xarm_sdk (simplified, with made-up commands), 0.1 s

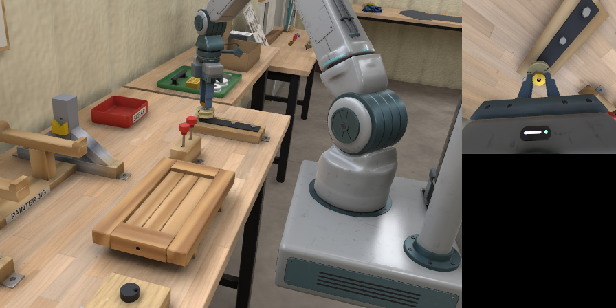R 477 -352 84, 0 0 -100, -65 76 0, 25. Base. Camera 133 819 514, 19 -88 -44, -96 -25 8
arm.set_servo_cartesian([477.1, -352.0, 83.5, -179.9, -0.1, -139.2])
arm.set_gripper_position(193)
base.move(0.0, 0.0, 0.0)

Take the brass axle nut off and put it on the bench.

arm.set_servo_cartesian([477.1, -352.1, 83.3, -179.9, -0.1, -111.2])
arm.set_gripper_position(0)
